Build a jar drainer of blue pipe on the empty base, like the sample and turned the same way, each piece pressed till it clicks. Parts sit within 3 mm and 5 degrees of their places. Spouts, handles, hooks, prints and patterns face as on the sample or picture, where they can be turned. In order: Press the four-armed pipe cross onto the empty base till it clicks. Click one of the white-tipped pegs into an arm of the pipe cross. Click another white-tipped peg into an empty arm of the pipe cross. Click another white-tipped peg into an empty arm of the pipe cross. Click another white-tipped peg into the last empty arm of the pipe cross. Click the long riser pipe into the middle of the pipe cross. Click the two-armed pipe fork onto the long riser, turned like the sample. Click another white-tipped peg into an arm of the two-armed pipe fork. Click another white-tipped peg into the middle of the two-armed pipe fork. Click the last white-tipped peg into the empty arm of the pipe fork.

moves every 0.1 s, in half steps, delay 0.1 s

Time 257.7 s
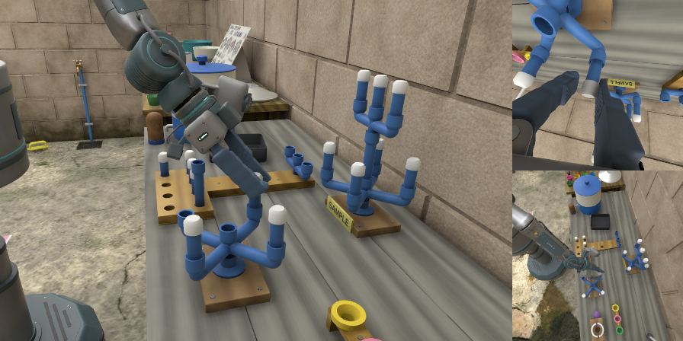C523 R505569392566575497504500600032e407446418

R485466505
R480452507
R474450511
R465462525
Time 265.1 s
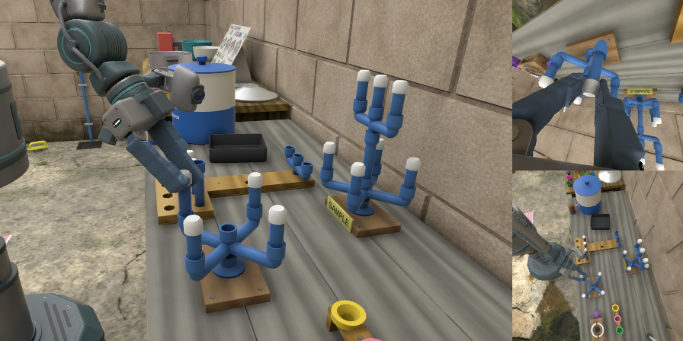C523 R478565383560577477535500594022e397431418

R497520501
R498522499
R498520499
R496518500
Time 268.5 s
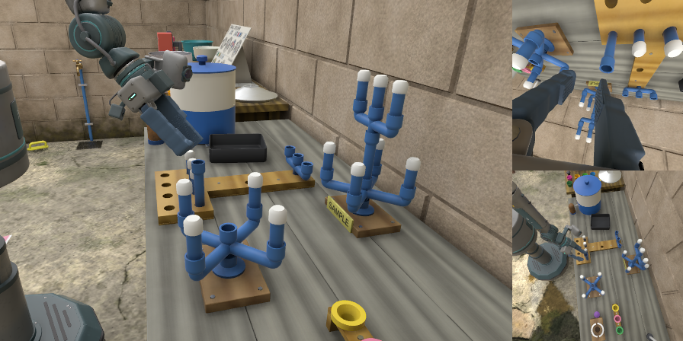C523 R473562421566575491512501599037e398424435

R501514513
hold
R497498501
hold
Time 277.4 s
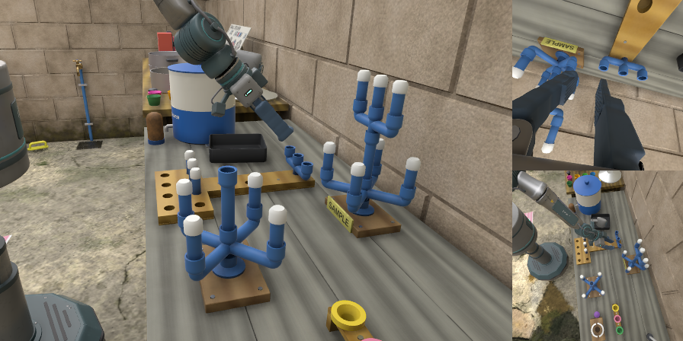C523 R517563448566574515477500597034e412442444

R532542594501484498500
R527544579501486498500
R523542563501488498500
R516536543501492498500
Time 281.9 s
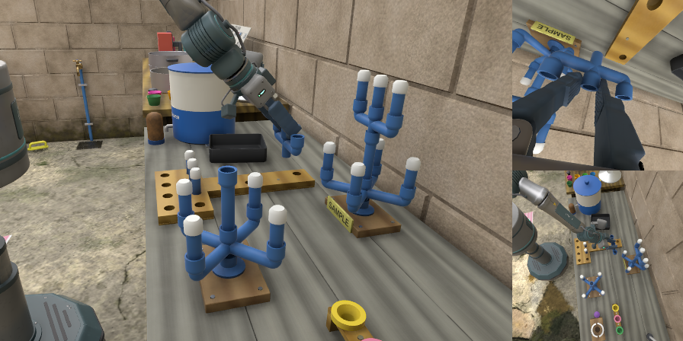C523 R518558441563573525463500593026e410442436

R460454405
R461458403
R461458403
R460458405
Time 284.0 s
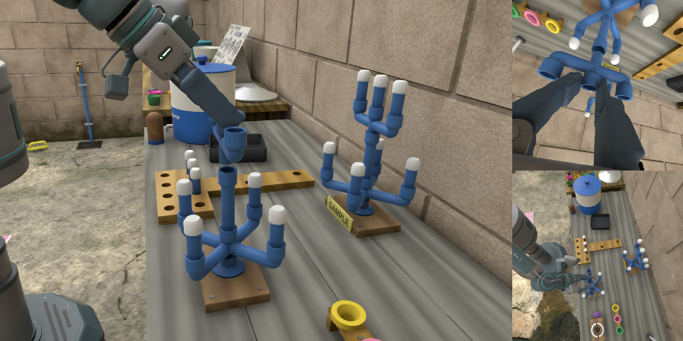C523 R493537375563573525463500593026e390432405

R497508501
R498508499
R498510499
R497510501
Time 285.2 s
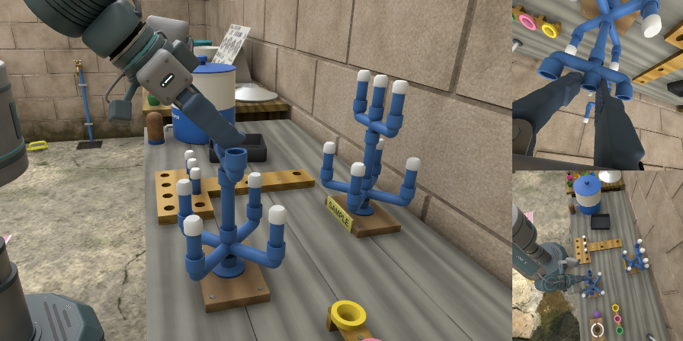C523 R493544375564573525463500593026e393437403

hold
hold
R497532501
R497520501
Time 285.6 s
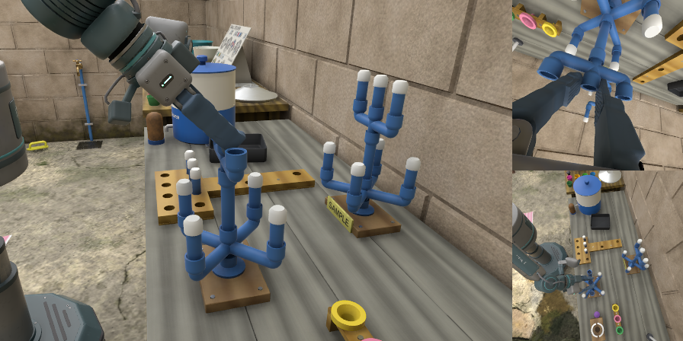C523 R493544375564572525463501593026e393438403

R497508501
R497500501499500502510
R496498500499500502508
hold
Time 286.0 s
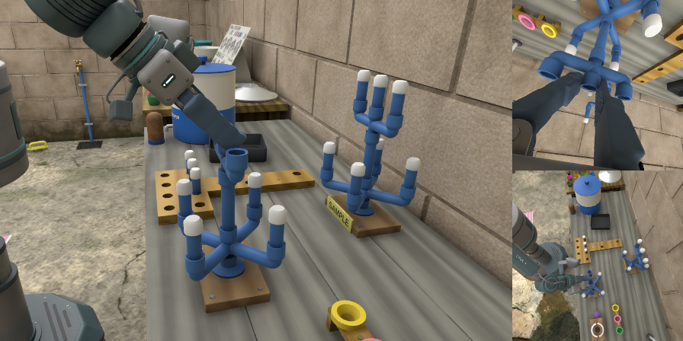C523 R493544375563573526463500593029e392437403

R496496500
R496494500
R493480502
R489462502
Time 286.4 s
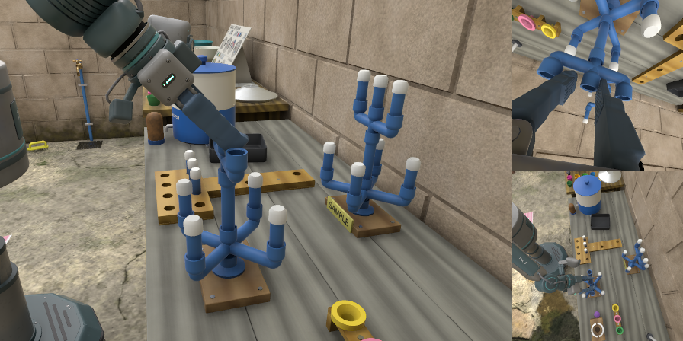C523 R493544375563574525463499593034e392437404

R484446507
R480446512500502500500
R479452522
R475466535500502500500
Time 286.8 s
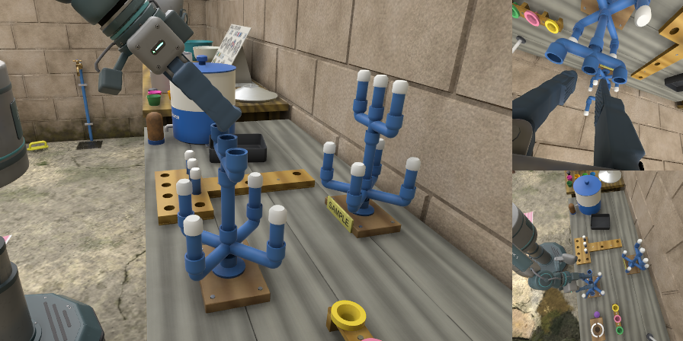C523 R491534377563573524464500593034e389430406

R471482551
R468496565500502500500
R463510578499502502500
R461520590499504502500
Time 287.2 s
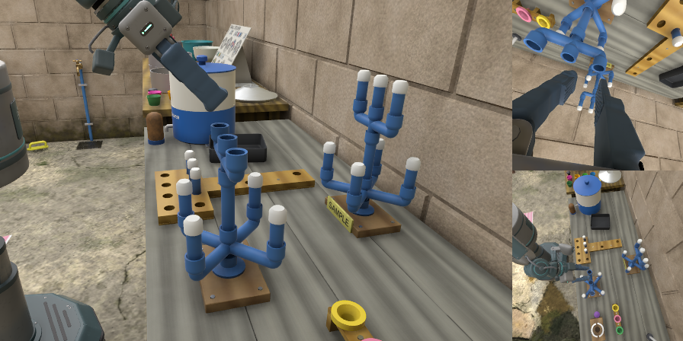C523 R485531388564574523465500594034e385421412

R459532598
R461540601500504500497
R461546599
R462550597502504501500
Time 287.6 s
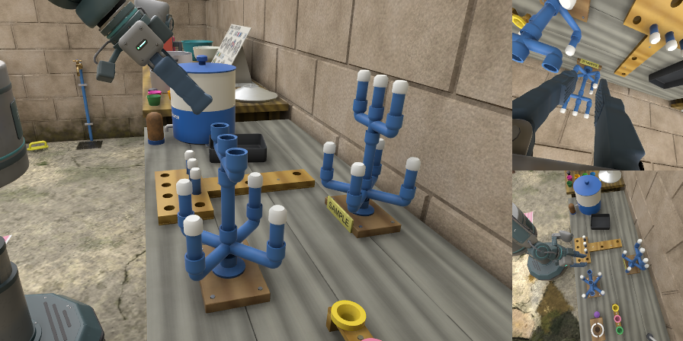C523 R478539407564574521468501595032e384416421

R464554591
R468558582500502500500
R472558571500502500500
R475560563500504500500
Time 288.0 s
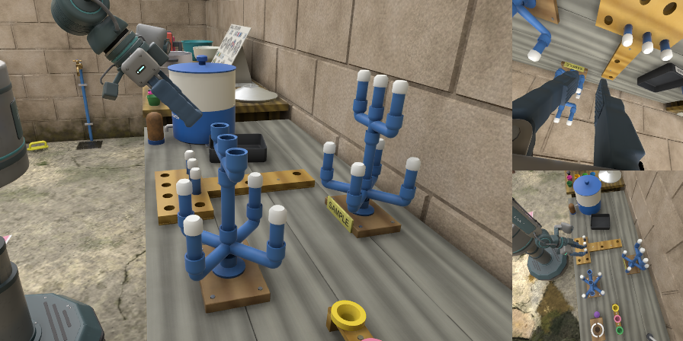C523 R471552427564574520470500596031e390418429

R481564555
R484566545500502500500
R489570532500502500500
R492568525
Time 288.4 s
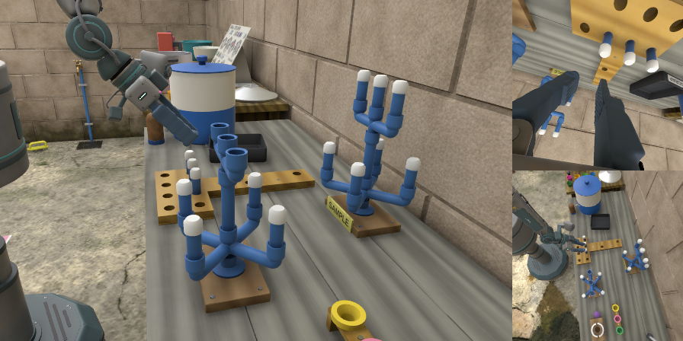C523 R468564436564575518472500596031e397424432

R496556516500502500500
R499540508
R499520502
hold
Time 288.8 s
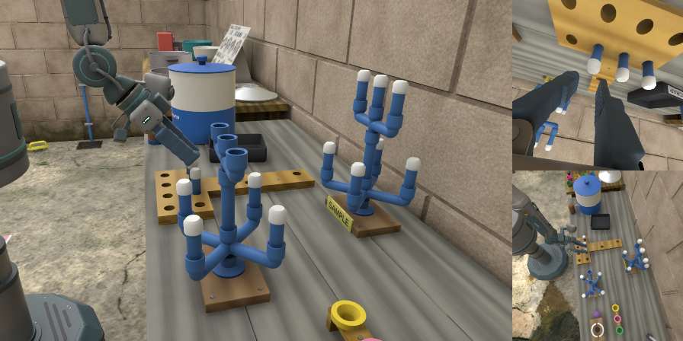C523 R468575439564575518473500596031e405434433

hold
hold
R502512501
R507526503
R512538503503502499500
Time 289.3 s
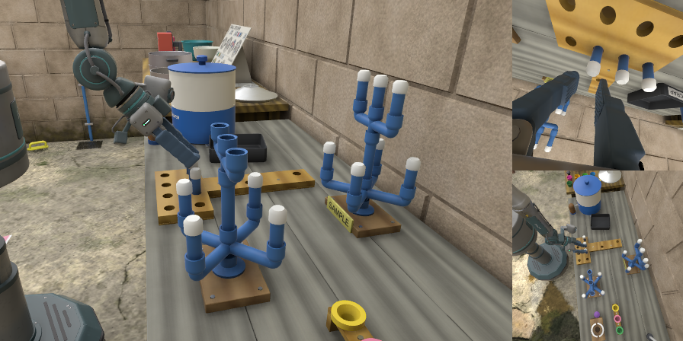C523 R468576438564575518473501596031e406435432

R512538503
R508534501500500500500
R506524500
R503510499
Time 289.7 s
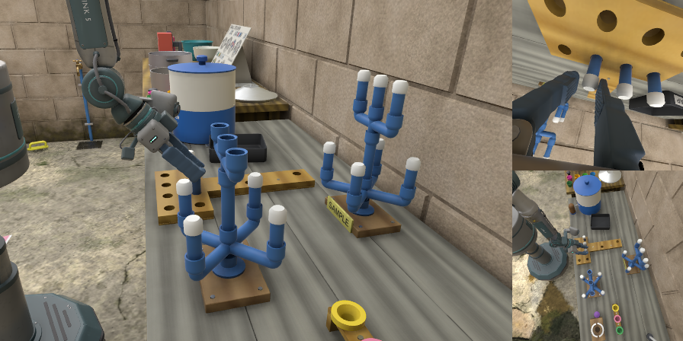C523 R471585439564575518473500596031e410444432

hold
hold
R497496501500500500469
hold
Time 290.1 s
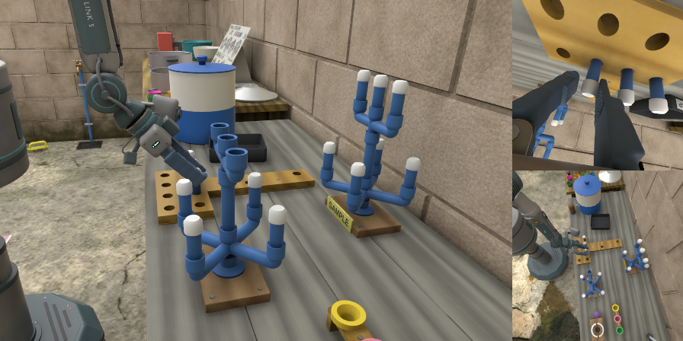C523 R471586439564575518473500596031e411445432

hold
hold
R498494499
R498482499
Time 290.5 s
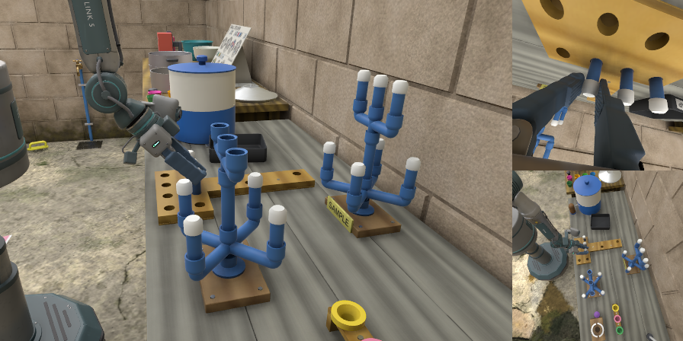C523 R471586439564575518473500596023e411445432

R498464499
R498438499501504498500
R499420497500508500500
R500410494500510500500
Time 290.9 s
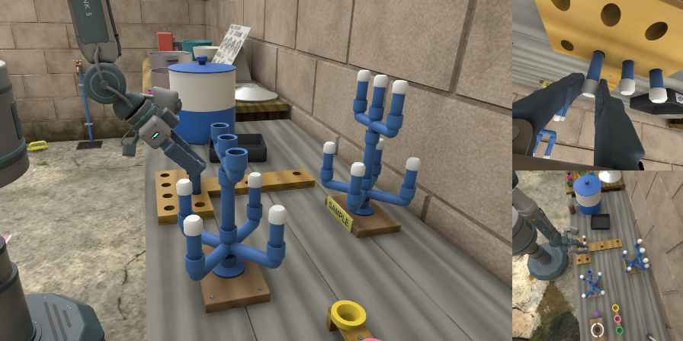C523 R471580438565574517474500597023e408439433

R503408488500510500500
R505412483500508500500
R507416477500508500500
R507422471500510500500
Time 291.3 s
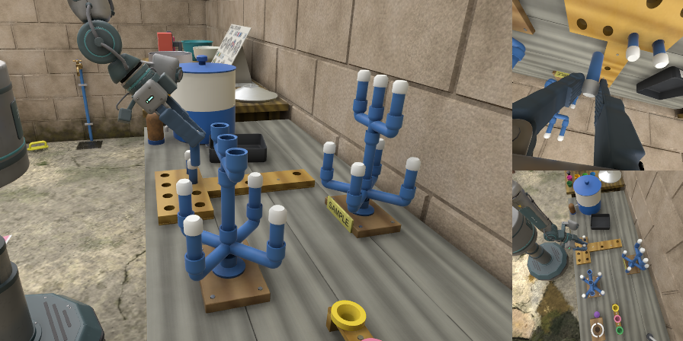C523 R472560436565575512482500598023e396421436

R509424467500510500500
R511428461500510500500
R513432456500508500500
R515438450498508499500
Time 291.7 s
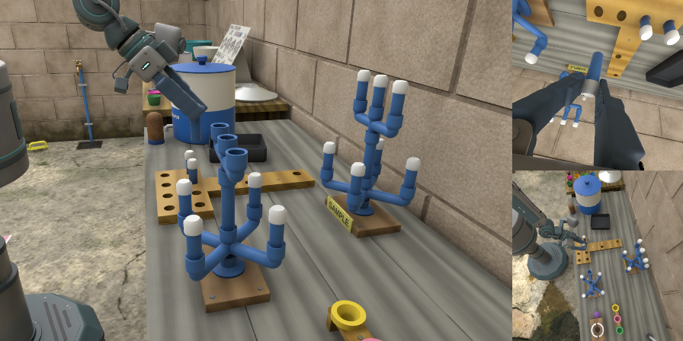C523 R475545428566575508488499599023e387413436

R519440447498510499500
R520444443500510500500
R520448437500510500500
R521456431498510499500
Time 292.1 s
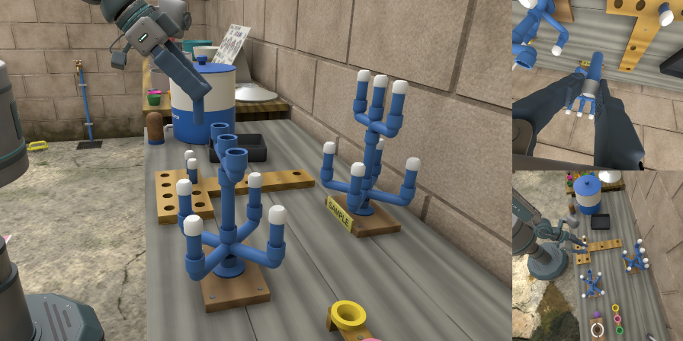C523 R479535419566575504494500600023e383410435

R524460428499510497500
R527464420500510500500
R530466413500512500500
R532468403500514500500
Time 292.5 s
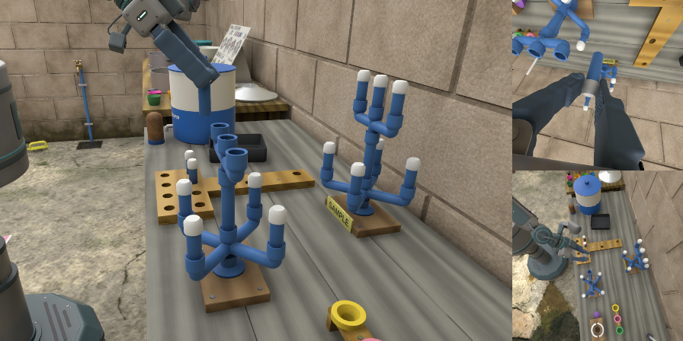C523 R485527402566575499501500600023e381410429

R533468399499514497500
R535472395498512499500
R536476396498512499500
R535484400498514499500
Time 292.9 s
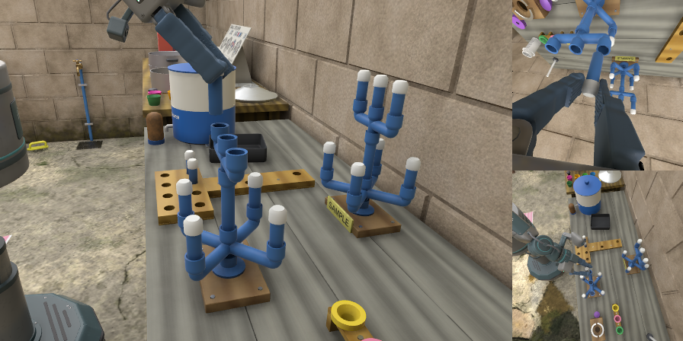C523 R491522384566575494509500600023e383414423

R529490408499514497500
R523500425499510497500
R518508443500508500500
R510518463500506500500
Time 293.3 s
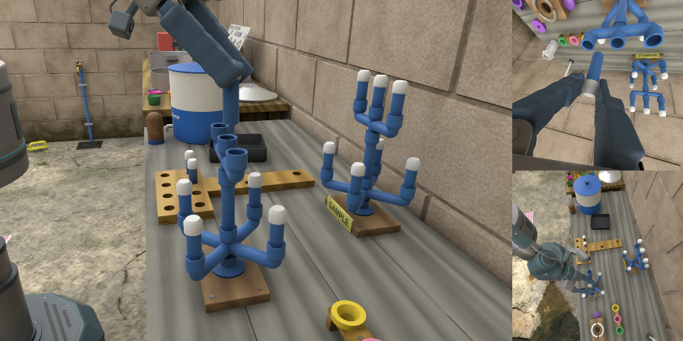C523 R498521365566574488517500598023e387421415

R503520482
R498514495
hold
hold
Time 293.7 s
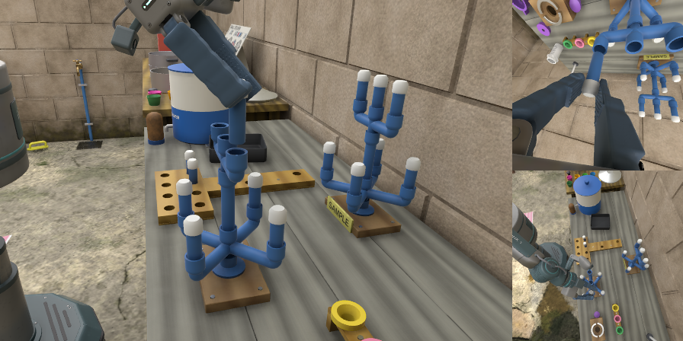C523 R500525359565575487520500598023e389426412

R497496501
hold
R496502500
R496506500503500499500
R496508500
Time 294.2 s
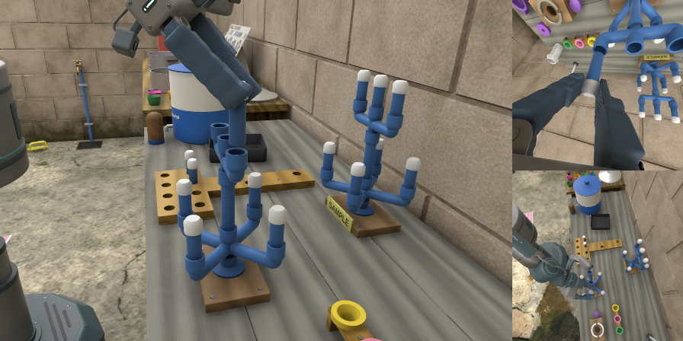C523 R500525359565575487520500598023e389426412

R496508500
R496510500
R496512500
R496516500
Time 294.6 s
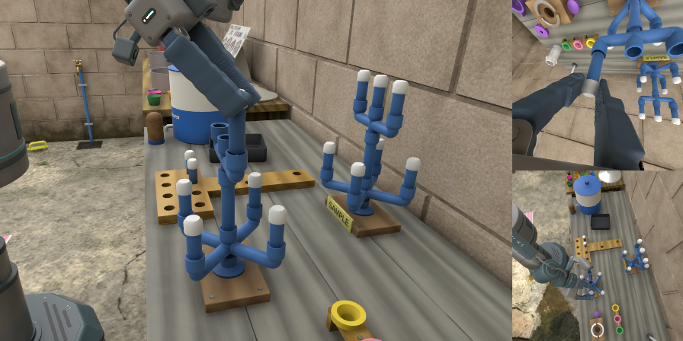C523 R500528359566574487520499598023e390427411

R496520500
R497524501
R497524501
R495526502
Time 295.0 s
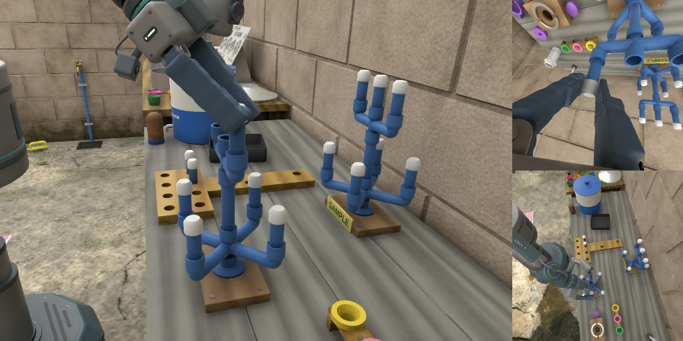C523 R500532359566574487520499598023e391429411

R497534501
R497538501
R497540503
R496542505
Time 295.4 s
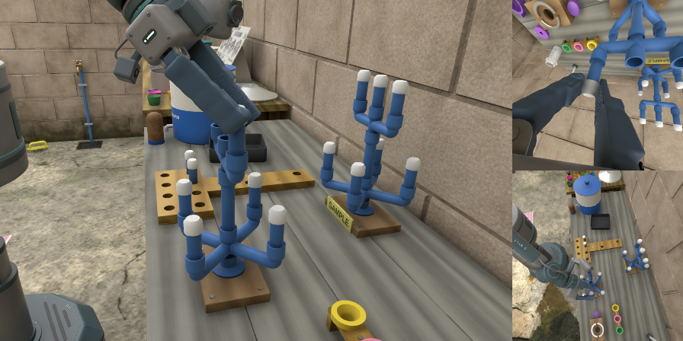C523 R500532359567573486520501598022e392430410

hold
hold
R496530505
R496518505
R496508505
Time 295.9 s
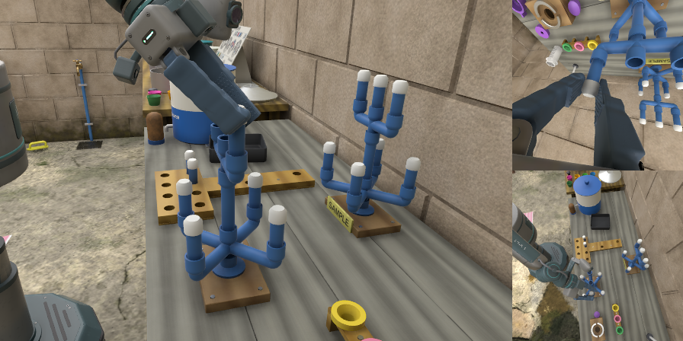C523 R500532359567573486520501598022e392430410

R496500505506500502510
R496498505506500502509
hold
hold
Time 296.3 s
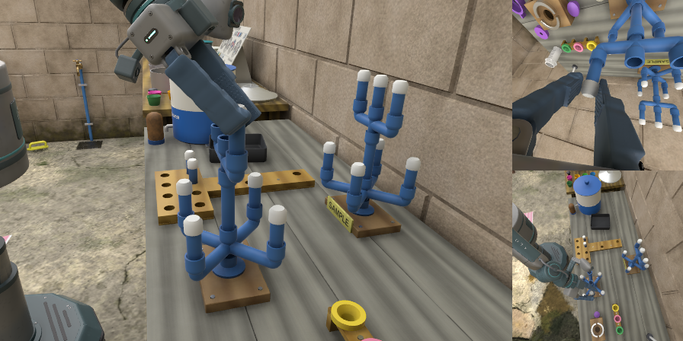C523 R500532359566574486520501598033e392430411

R493492502
R490480505
R486464508
R481452510
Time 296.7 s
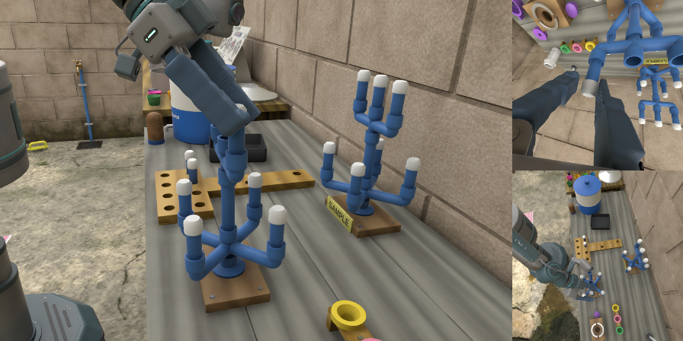C523 R500531360565575487520499598031e391429411

R480454514500498500500
R476472527500494500500
R474494546500492500500
R467514569500492500500
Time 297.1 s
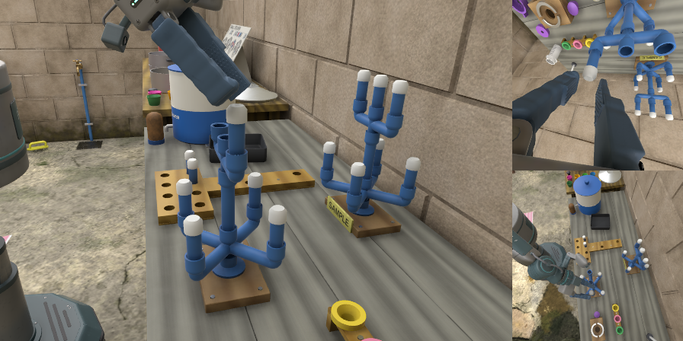C523 R495524364566575489518499598031e386421415

R461526588500490500500
R458536597500488500500
R459542600500488500500
R459546600500488500500
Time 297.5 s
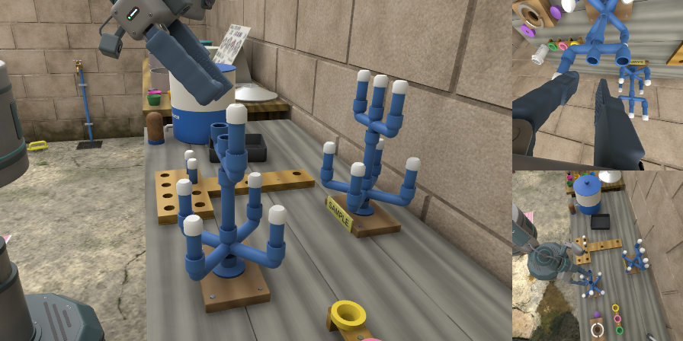C523 R488529381566574493511500599031e384416421

R461546601500486500500
R461548601500486500500
R461550601500486500500
R461550599500488500500
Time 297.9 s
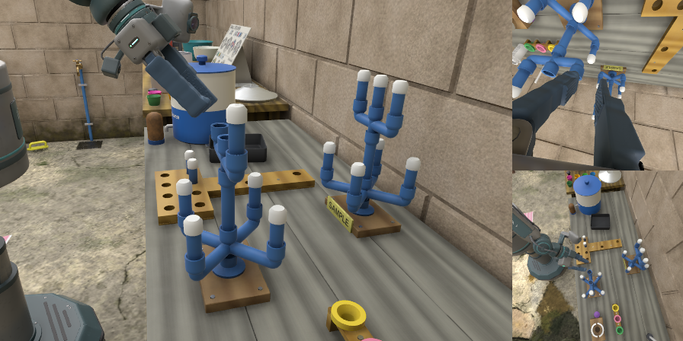C523 R482538399567575498503500600031e385415426

R462550597500488500500
R462552597500488500500
R461554599500486500500
R464554598501486498500
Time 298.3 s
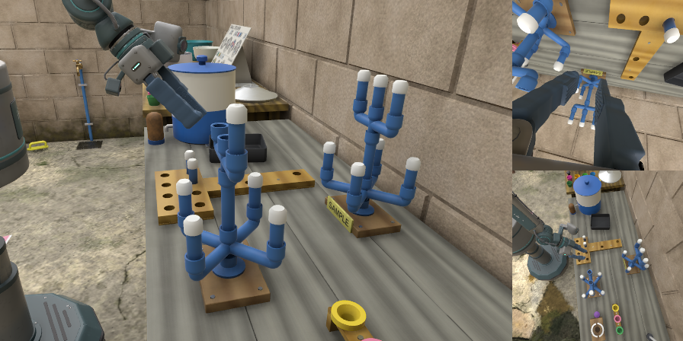C523 R475549419567575503495500600031e390416432

R465556596501486498500
R466560592502488501500
R470562587502488501500
R475560574500488500500
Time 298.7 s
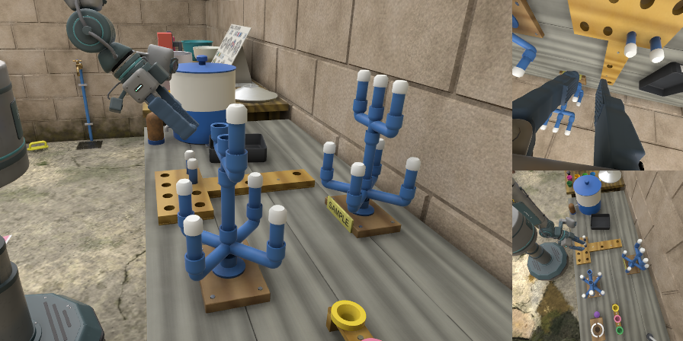C523 R468561438566574509486500599031e397422438

R481554559500490500500
R487544538500494500500
R493534523500496500500
R496520509
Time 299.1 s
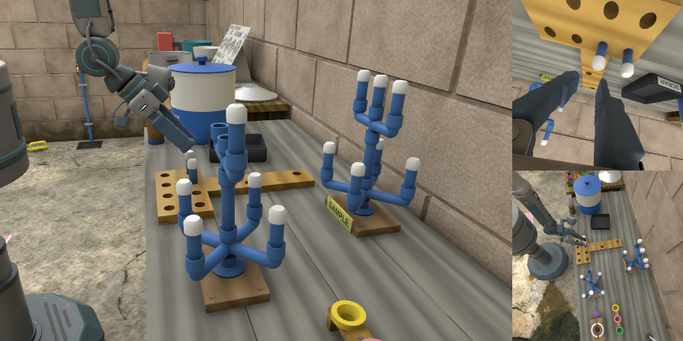C523 R464573451565574513479501598031e405431444

hold
hold
hold
hold
hold
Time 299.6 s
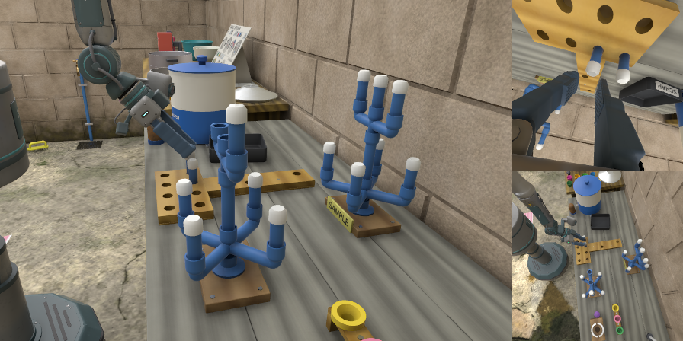C523 R464575452565575514479500598031e407433445

R500496500
hold
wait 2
R502512501
R506528500503498499500
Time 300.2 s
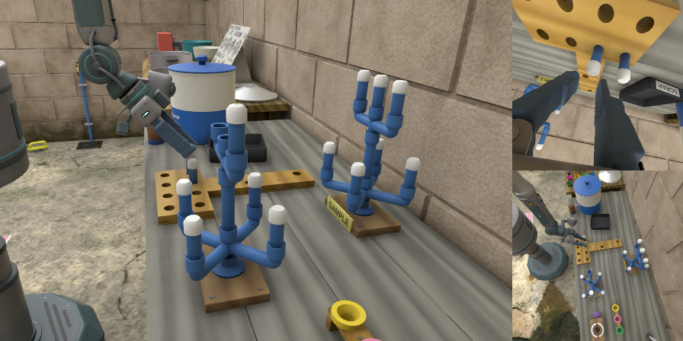C523 R464575452565575514479500598031e407433445

R510540502
R510540502
R508532501
R506524500
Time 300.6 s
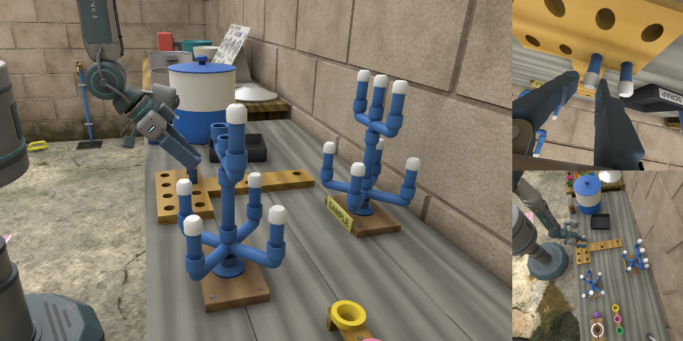C523 R467584452565574515478499597031e411440444

R503512499
hold
hold
R496496499500500500469
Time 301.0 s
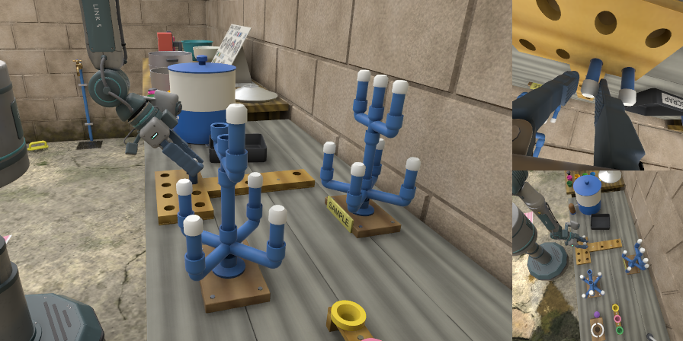C523 R468586452565574515478499597031e413444443

hold
hold
hold
hold
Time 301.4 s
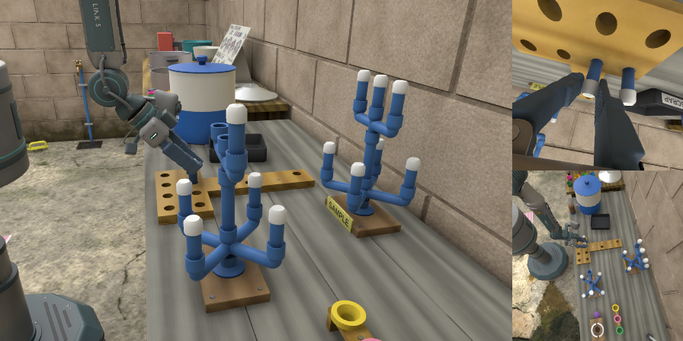C523 R468586452565574515478499597023e413444443

hold
R497494501
R497480501
R498462499
R500442496
